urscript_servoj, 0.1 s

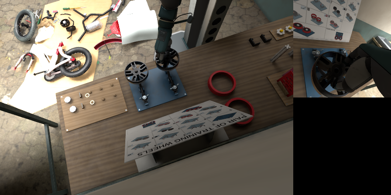R joints -50 50 121 -30 12, 363 398 127, -7 12 -99, 76 65 2, 23, tips 15 20 124, 15 71 125, 7 45 63. Torso joints 820. Base. Camera 541 807 825, -5 -35 -94, -94 33 -7
servoj([-0.8760, 0.8721, 2.1125, -0.5219, 0.2167])
rq_move(194)
set_thumb([0.015, 0.020, 0.124])
set_index([0.015, 0.071, 0.125])
set_middle([0.007, 0.045, 0.063])
set_torso([0.820])
set_base([0.000, 0.000, 0.0000])

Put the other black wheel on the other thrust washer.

servoj([-0.8758, 0.9147, 2.0952, -0.5470, 0.2157])
rq_move(234)
set_thumb([0.016, 0.030, 0.122])
set_index([0.016, 0.062, 0.124])
set_base([0.000, 0.000, 0.0006])
